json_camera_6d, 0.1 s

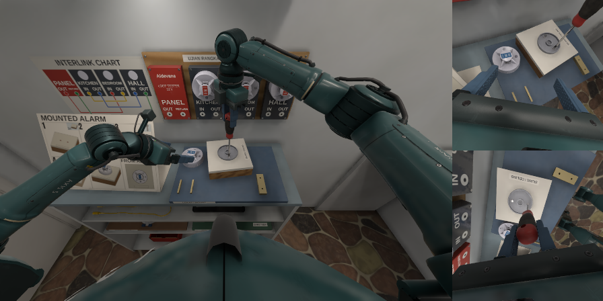R 12 -101 503, 0 68 73, 54 62 -57, 33. L -159 5 501, 42 10 90, 81 40 -42, 105. Base. Head -1 45. Camera 1352, 0 -71 -71
{"right": {"position": [0.012, -0.101, 0.503], "rotation": [0.841, -0.392, 0.372, 0.541, 0.616, -0.573], "gripper": 0.033}, "left": {"position": [-0.159, 0.005, 0.501], "rotation": [0.402, -0.911, -0.086, 0.814, 0.399, -0.422], "gripper": 0.105}, "base": [0.000, 0.000, 0.000], "head": [-0.009, 0.785]}

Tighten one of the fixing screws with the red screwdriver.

{"right": {"position": [0.012, -0.098, 0.508], "rotation": [0.998, -0.043, 0.049, 0.065, 0.725, -0.686], "gripper": 0.000}, "left": {"position": [-0.159, 0.005, 0.502], "rotation": [0.402, -0.912, -0.085, 0.814, 0.399, -0.422], "gripper": 0.105}, "base": [0.000, 0.000, 0.000], "head": [-0.009, 0.785]}
